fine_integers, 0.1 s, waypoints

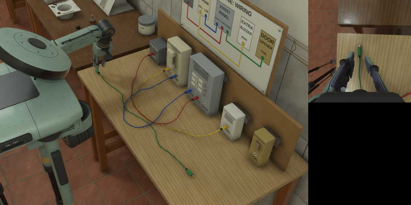R 525 445 65, -11 24 -96, 99 5 -10, 30. Base. Camera -34 -1025 1236, 38 63 -68, 86 -51 1
52466,44485,6481,-20022,-20828,-1386,2996,0,0,0

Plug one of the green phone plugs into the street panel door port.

52371,44688,5781,-20112,-20722,-1288,2197,-20,-4,0
